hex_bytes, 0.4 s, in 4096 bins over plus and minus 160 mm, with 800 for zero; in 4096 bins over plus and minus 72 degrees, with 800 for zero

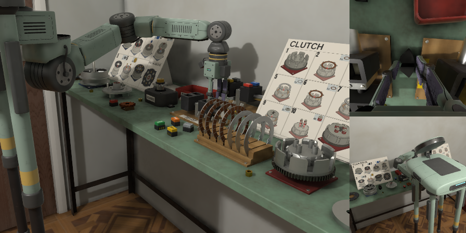R 149 321 1149, 0 100 0, 77 0 64, 41. Base. Camera 356, 0 31 95, 100 -1 0

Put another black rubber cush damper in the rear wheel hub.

8027FC80E800800800FD2800800800
